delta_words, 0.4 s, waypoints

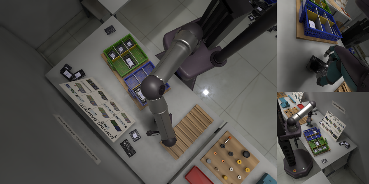R 145 1181 28, 0 100 0, 1 0 100, 41, tips 15 9 117, 15 86 118, 7 43 75, -10 40 66, -21 39 59. Base. Camera 1972, 0 99 16, 100 0 0

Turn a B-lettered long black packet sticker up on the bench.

R left 6 down 30 tipaway 0 close 1t500500500i500500500m500500500r500500500l501500500 B500500500
